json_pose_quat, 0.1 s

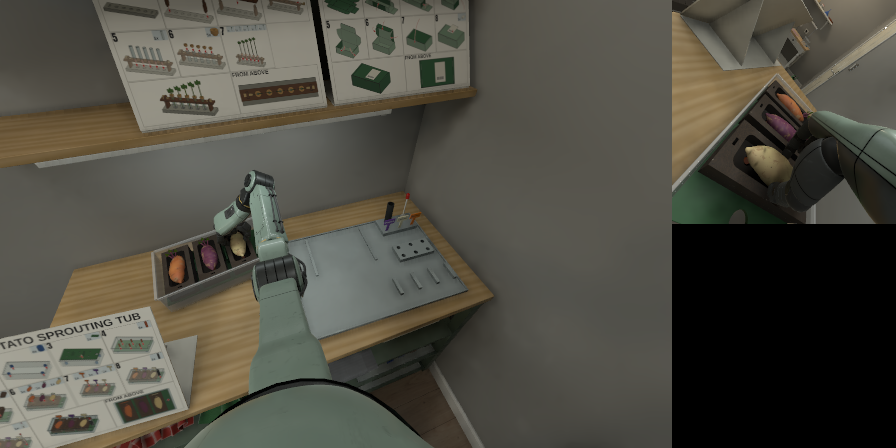R 782 156 104, 21 3 -98, -14 99 0, 26, tips 19 25 149, 19 87 150, 8 54 76, -13 52 68. Base. Camera 108 -22 798, 68 -19 -71, -27 -96 0
{"arm": {"position": [0.782, 0.156, 0.104], "rotation": [0.105, -0.070, 0.992, 0.009], "gripper": 0.026, "thumb": [0.019, 0.025, 0.149], "index": [0.019, 0.087, 0.150], "middle": [0.008, 0.054, 0.076], "ring": [-0.013, 0.052, 0.068]}, "base": [0.000, 0.000, 0.000]}

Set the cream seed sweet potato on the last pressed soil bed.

{"arm": {"position": [0.783, 0.156, 0.105], "rotation": [0.106, -0.070, 0.992, 0.009], "gripper": 0.011, "thumb": [0.020, 0.045, 0.144], "index": [0.023, 0.067, 0.145]}}
